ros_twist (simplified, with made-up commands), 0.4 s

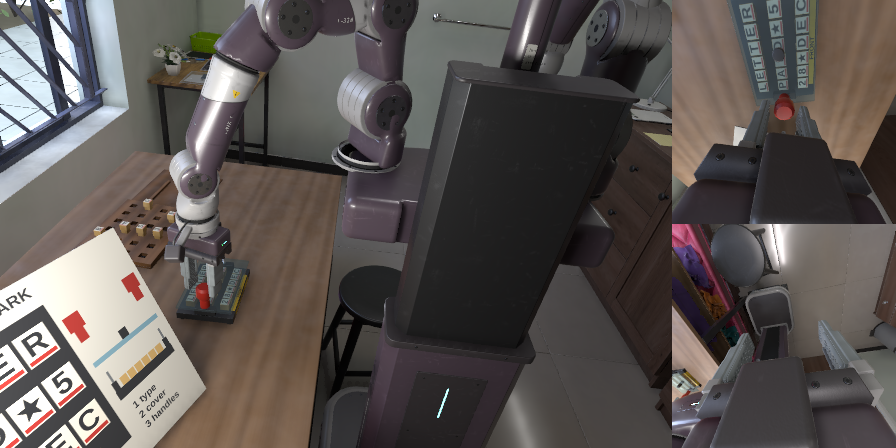R 306 -167 280, 0 0 -100, 0 -100 0, 94. L -112 457 91, 0 0 -100, -27 -96 0, 40. Base. Camera -739 223 661, 84 1 -54, 8 -99 10

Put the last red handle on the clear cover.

right_twist: {linear: {x: 0.000, y: -0.001, z: 0.000}, angular: {x: 0.00, y: 0.00, z: 0.00}}
right_gripper: {position: 0.094}
left_twist: {linear: {x: 0.068, y: 0.022, z: 0.039}, angular: {x: 0.01, y: -0.01, z: 0.05}}
left_gripper: {position: 0.044}
cmd_vel: {linear: {x: 0.000, y: 0.000}, angular: {z: 0.000}}
